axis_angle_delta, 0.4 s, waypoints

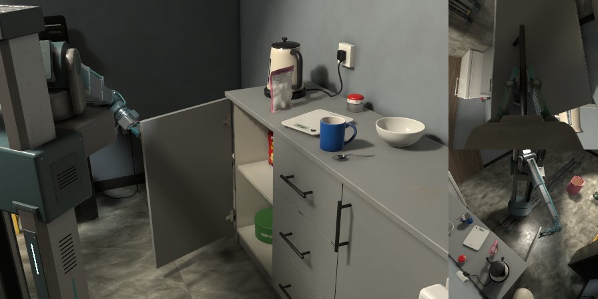R 727 205 240, 10 -69 -71, 99 15 -1, 11. Base. Camera -828 -956 1004, 82 42 -39, 45 -89 -3

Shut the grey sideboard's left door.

position: -4.2 -10.7 0.0; rotation: -0.01 -0.01 1.00 13.2; gripper: 0.1
base: 0.0 0.0 0.0
